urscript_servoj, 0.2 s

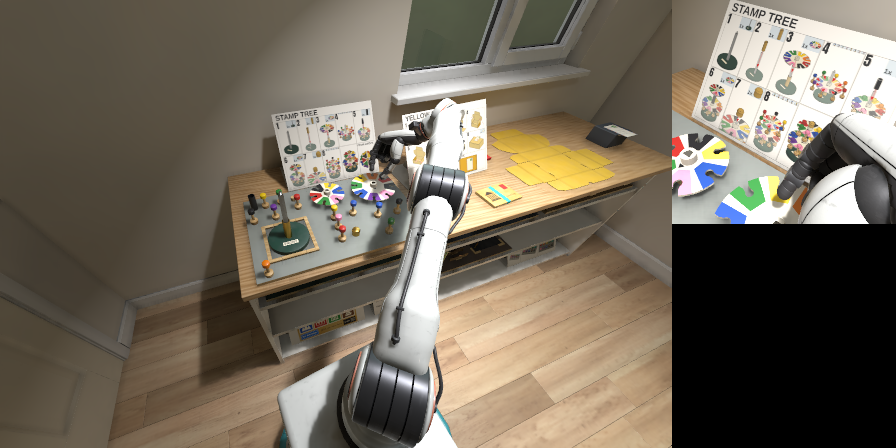R joints 46 57 41 16 94 -80, 685 -387 122, -4 42 -91, 99 11 0, 21, tips 21 36 177, 22 97 178, 9 61 105, -14 57 94, -30 55 85. Torso joints 400. Camera 14 119 688, 62 -31 -72, -44 -90 0
servoj([0.8079, 0.9993, 0.7107, 0.2818, 1.6402, -1.4006])
rq_move(215)
set_thumb([0.021, 0.036, 0.177])
set_index([0.022, 0.097, 0.178])
set_middle([0.009, 0.061, 0.105])
set_ring([-0.014, 0.057, 0.094])
set_little([-0.030, 0.055, 0.085])
set_torso([0.400])

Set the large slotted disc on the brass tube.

servoj([0.8061, 1.0139, 0.7075, 0.2887, 1.6278, -1.4023])
set_thumb([0.022, 0.036, 0.177])
set_index([0.021, 0.096, 0.178])
set_middle([0.009, 0.062, 0.106])
set_little([-0.029, 0.055, 0.085])
